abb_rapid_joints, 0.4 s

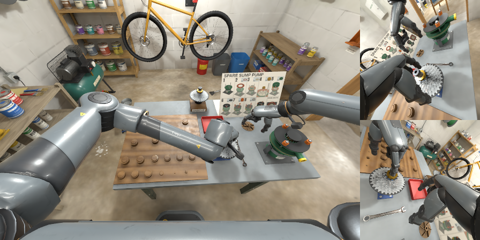R joints 59 100 -78 112 123 -36 -46, 503 -360 207, 0 -1 -100, 61 79 -1, 50, tips 16 1 124, 28 91 125, 6 44 75, -13 40 66. L joints 77 20 -94 108 34 -59 75, 414 -210 181, 1 1 -100, -69 73 0, 54, tips 17 -1 124, 28 -99 124, 6 -44 75, -13 -40 67. Torso joints 796. Base. Head 0 50. Camera 126 -3 706, 64 0 -77, 0 -100 0
T_ROB_R: MoveAbsJ [58.6,100.2,-77.8,112.2,123.4,-36.1,-46.4], vmax, fine, tool0;
T_ROB_R: g_MoveTo 49.9;
T_ROB_R: Set_thumb [16.4,1.2,123.9];
T_ROB_R: Set_index [27.6,91.2,125.1];
T_ROB_R: Set_middle [5.6,44.0,74.7];
T_ROB_R: Set_ring [-13.1,40.3,66.4];
T_ROB_L: MoveAbsJ [77.1,19.7,-93.5,107.6,34.2,-59.0,75.2], vmax, fine, tool0;
T_ROB_L: g_MoveTo 53.5;
T_ROB_L: Set_thumb [16.9,-1.2,123.8];
T_ROB_L: Set_index [28.3,-98.5,123.8];
T_ROB_L: Set_middle [5.6,-43.9,74.9];
T_ROB_L: Set_ring [-13.1,-40.4,66.6];
Set_torso [796.1];
Set_base [0.0,0.0,0.0];
Set_head [-0.1,50.4];

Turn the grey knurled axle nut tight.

T_ROB_R: MoveAbsJ [58.7,100.1,-77.8,112.4,123.1,-36.0,-46.1], vmax, fine, tool0;
T_ROB_R: g_MoveTo 49.7;
T_ROB_R: Set_thumb [16.6,1.9,123.9];
T_ROB_R: Set_index [27.5,91.4,125.1];
T_ROB_R: Set_middle [5.6,44.0,74.8];
T_ROB_R: Set_ring [-13.2,40.3,66.5];
T_ROB_L: MoveAbsJ [77.2,22.4,-94.6,110.2,33.3,-58.3,75.9], vmax, fine, tool0;
T_ROB_L: g_MoveTo 50.0;
T_ROB_L: Set_thumb [17.1,-1.2,123.8];
T_ROB_L: Set_index [28.0,-91.1,125.3];
T_ROB_L: Set_middle [5.6,-43.9,75.0];
T_ROB_L: Set_ring [-13.1,-40.4,66.7];
Set_base [-0.2,0.0,0.0];
Set_head [-0.2,50.4];
